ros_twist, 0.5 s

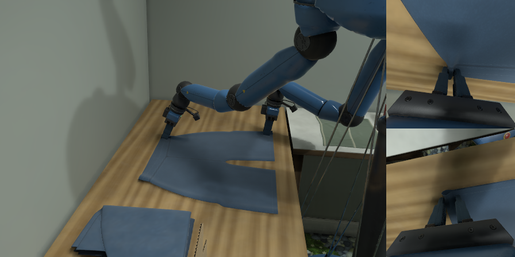R 504 -100 796, 10 10 -99, -71 71 0, 25. L 725 286 799, 28 25 -93, -65 76 0, 17. Base. Camera -633 1175 1546, 73 -55 -40, -60 -80 1

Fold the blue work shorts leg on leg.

right_twist: {linear: {x: -0.007, y: 0.006, z: 0.000}, angular: {x: 0.01, y: 0.00, z: 0.00}}
right_gripper: {position: 0.013}
left_twist: {linear: {x: -0.006, y: 0.006, z: 0.002}, angular: {x: 0.01, y: -0.01, z: -0.01}}
left_gripper: {position: 0.014}
cmd_vel: {linear: {x: 0.000, y: 0.000}, angular: {z: 0.000}}
